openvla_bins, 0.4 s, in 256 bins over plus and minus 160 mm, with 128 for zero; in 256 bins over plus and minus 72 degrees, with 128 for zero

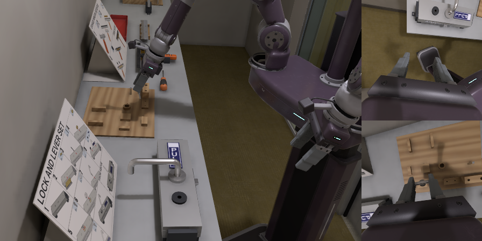R -161 -131 1442, -49 75 45, -7 -55 83, 35. L 275 76 881, -41 67 62, 5 -67 75, 60. Base. Camera 879, 8 -82 -56

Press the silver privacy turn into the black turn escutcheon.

155 168 56 132 132 122 1 128 128 128 128 128 128 162 128 128 128
